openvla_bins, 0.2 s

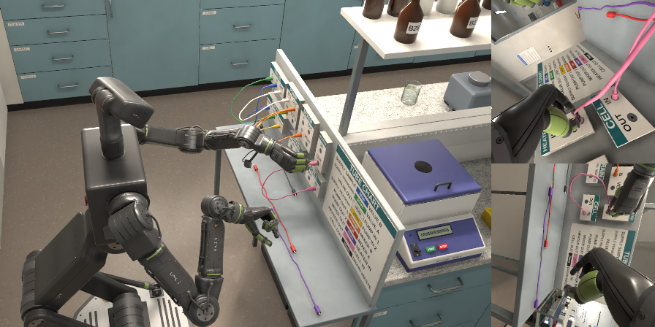R 81 230 1615, 61 79 7, 58 -51 64, 12, tips 15 28 124, 15 66 125, 6 44 74, -10 41 66, -22 39 60. L 212 2 1781, 90 6 43, -29 -65 70, 0, tips 16 -35 124, 17 -53 124, 6 -44 67, -10 -41 60, -21 -40 55. Base. Camera 1373, 7 -75 -66

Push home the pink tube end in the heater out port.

127 128 128 128 128 128 30 128 128 128 128 128 128 128 128 128 128 128 128 128 128 128 131 128 129 128 128 128 0 128 128 128 128 128 128 128 128 128 128 128 128 128 128 128 128 128 128
